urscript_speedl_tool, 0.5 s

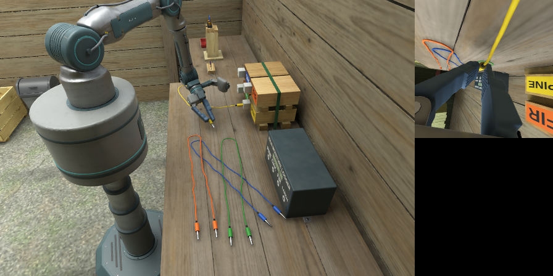R -12 755 1031, 42 56 -71, 90 -14 42, 11. Camera 810, -3 65 76, 100 4 0

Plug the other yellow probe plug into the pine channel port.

speedl(in_tool([-0.111, 0.016, 0.106, -0.51, 0.08, -0.36]), a=5)
rq_move(255)
